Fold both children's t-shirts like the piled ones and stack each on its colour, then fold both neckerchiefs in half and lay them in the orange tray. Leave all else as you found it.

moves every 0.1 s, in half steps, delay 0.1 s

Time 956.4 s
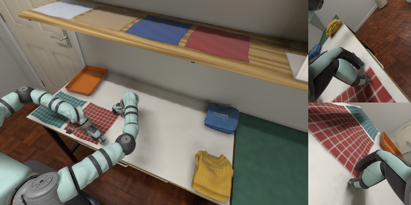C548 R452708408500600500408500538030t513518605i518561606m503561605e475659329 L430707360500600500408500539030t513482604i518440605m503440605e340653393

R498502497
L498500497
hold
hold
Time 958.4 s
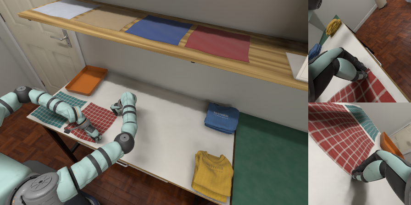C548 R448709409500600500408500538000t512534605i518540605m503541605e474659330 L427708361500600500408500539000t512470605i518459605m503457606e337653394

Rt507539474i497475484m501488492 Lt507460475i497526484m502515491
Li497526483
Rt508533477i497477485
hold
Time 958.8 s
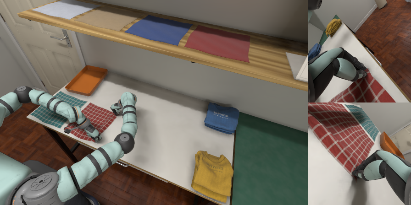C548 R448709409500600500408500538000t511541603i518538604m503539604e474659330 L427708361500600500408500539000t512467604i518458605m503459605e337653394

Li496527483
hold
hold
R497492499 L496496498
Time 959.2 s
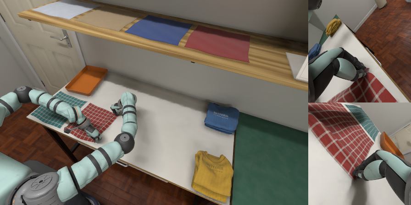C548 R448709409500600500408500538000t511541603i518537604m503539604e474659330 L427708361500600500408500539000t512466604i518458605m502459605e337653394

R497484499 L494486499
R496480498 L496480501
R494478499 L497478499
R494478499 L496478498
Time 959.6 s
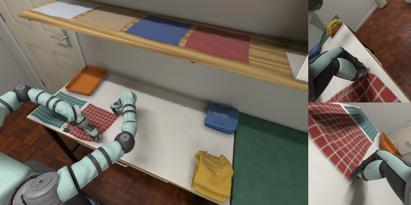C548 R448706409500600500408500538000t511541603i518537604m503539604e474658330 L426706361500600500408500538000t512466604i518458605m503460605e337652394

R496480498t504512495i499493497m501497499 L494480499
R496484498 L496486501
Rt502498501i499502501m500501501 L497492499
Rt501497501i498503501m500502501
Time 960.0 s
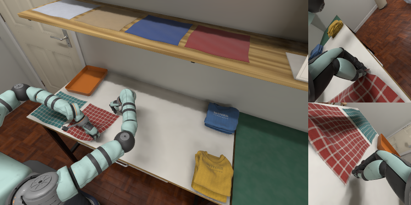C548 R447703409500600500408500538000t512540603i519539604m504540605e474656330 L426703361500600500408500539000t512465604i518458605m503460605e336650395

Rt500497501i499502501m499502501
Rt501503498i500497499m500499499
Rt501502498i500497499m500499499
Rt501500500i500499500m499500500
Rt501500500
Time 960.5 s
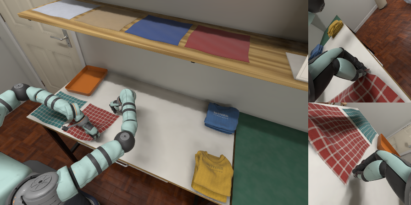C548 R448703410500600500408500538000t511538603i519542605m503541605e474656330 L426703361500600500408500539000t512465604i518458605m503460605e336650395

hold
Rt500500499
hold
Rm501500500
Rt501502500
Ri501500500m500500499
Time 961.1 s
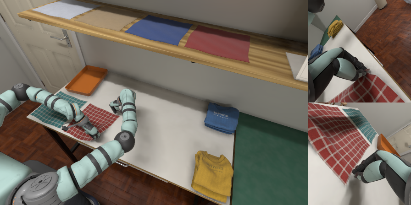C548 R448703409500600500408500538000t511537603i519541605m503542605e474656330 L426703361500600500408500539000t512465604i518458605m503460605e336650395

R499498491502506503500t500498500i501503501m499503500
R499500484504512507500t500490501i502510502m499509501
R497502481504514507500t500484500i500515501m499513501
R497500481504512507500t500486501i501515501m500512501
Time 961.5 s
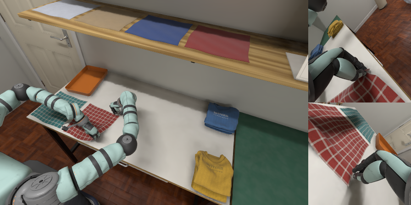C548 R448703408497600502410496544002t511532604i520546607m502547606e477657327 L426703361500600500408500539000t512465604i518458605m503460605e336650395

R498500487502508506500t501492500i500511500m501507500
Ri499504499
R497498499500500500500t501499500
Ri499498499
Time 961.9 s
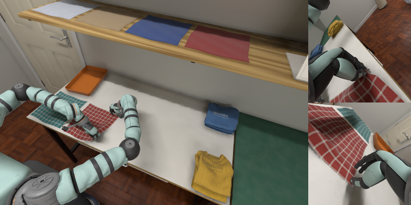C548 R447704406494600503413493548023t512522604i519558607m503557606e480658323 L426703361500600500408500539000t512465604i518458605m503460605e336650395

Ri499499499
Rt501501500i499499499m501500499
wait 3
R499504498
R498512497
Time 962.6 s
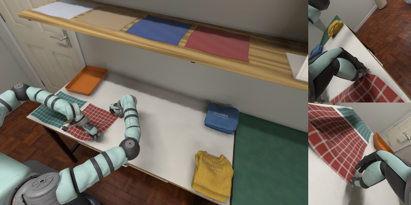C548 R447704406494600503412493548022t513522604i518556605m504557605e480658323 L426703361500600500408500539000t512465604i518458605m503460605e336650395

R498514497
R497512499
R497512499
R496510498
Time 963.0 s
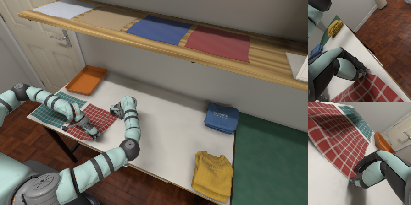C548 R447708406494600503412493548022t513522604i518556605m504557605e480660323 L426703361500600500408500539000t512465604i518458605m503460605e336650395

R496504498
Rt500500501
hold
Rt501501500i500499500
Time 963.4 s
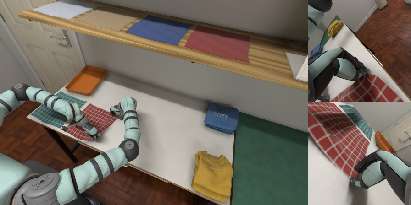C548 R447708406494600503412494548021t512523604i518556605m504557605e480660323 L426703361500600500408500539000t512465604i518458605m503460605e336650395

Rt501500500i499500500
Ri500500501
Rt501502500i500498500m500498500
R494504499501500502500t500504500i500495500m500496500
R493504500i500494499
R491504501502500503500i500495500m500496500
R492504503t501504500i500495500m500496500
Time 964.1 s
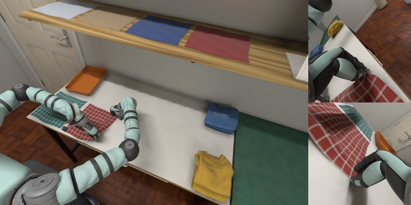C548 R447708406494600504413493548017t512524604i518552605m504553605e479661323 L426703361500600500408500539000t512465604i518458605m503460605e336650395

R492504503501500504500t501504500i500496500m500496500
R489504502t500504500i500495500m500496500
R491504501502500503500t500505500i500495500m500496500
R491504501t500505500i500495500m500496500
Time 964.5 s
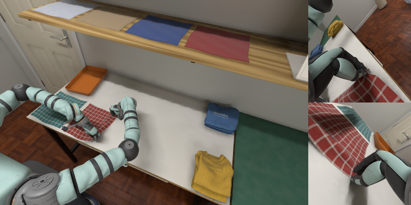C548 R446708407492600504413491548008t512526604i518546606m504548605e479661324 L426703361500600500408500539000t512465604i518458605m503460605e336650395

R494504502502500503500t500505500i500494499m500495500
R496504501t501506500i500494498m500495500
R497504499502500503500t500506500m500495500
Rt500506500m500495500
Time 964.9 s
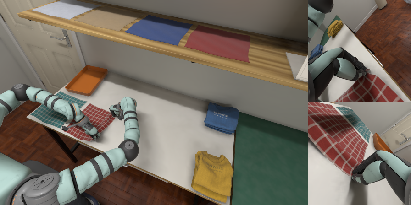C548 R445708407490599506413489548000t512530605i518540605m504543605e479662324 L426703361500600500408500539000t512465604i518458605m503460605e336650395

Rt500507500m500496500
Rt500508499
Rt501513496i499497499m500497498
Rt503528488i498485493m501491495
